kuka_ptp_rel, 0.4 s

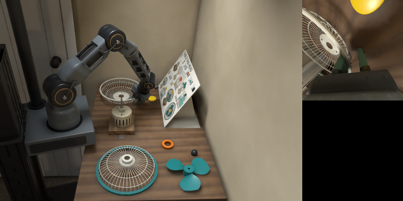R joints -16 47 102 40 46 -46, 458 202 38, -23 41 -88, 43 -77 -47, 28. Torso joints 543. Base. Camera 96 -1012 901, 29 77 -56, 95 -32 5

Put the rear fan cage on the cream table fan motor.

PTP_REL {A1 -0.06, A2 0.06, A3 -0.04, A4 0.02, A5 0.01, A6 0.01}
GRIP(0.2)
